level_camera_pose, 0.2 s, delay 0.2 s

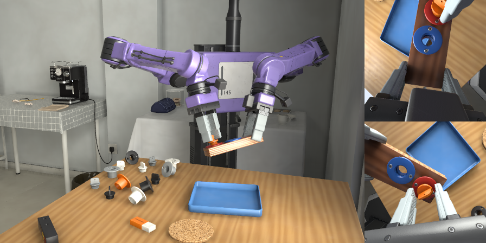R 84 255 975, 26 94 -22, -62 -1 -78, 36. L 202 260 989, -25 92 -30, -17 27 95, 63. Camera 406, 0 21 98, 100 0 0
R521564494526594478438499422036 L551565497475592470483527595063

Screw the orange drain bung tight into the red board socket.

R521564494526594478521473406036 L551565497474592470483527595053
